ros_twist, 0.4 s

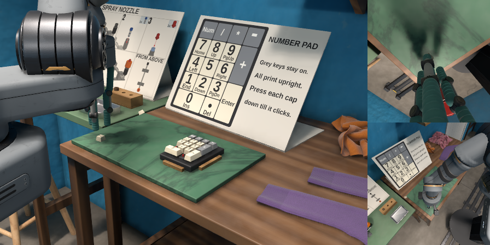R 469 93 841, 0 0 -100, -16 -99 0, 27. Camera -237 -482 1197, 83 41 -37, 44 -90 1

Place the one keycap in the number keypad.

twist: {linear: {x: 0.002, y: 0.005, z: -0.014}, angular: {x: 0.00, y: 0.00, z: 0.04}}
gripper: {position: 0.027}
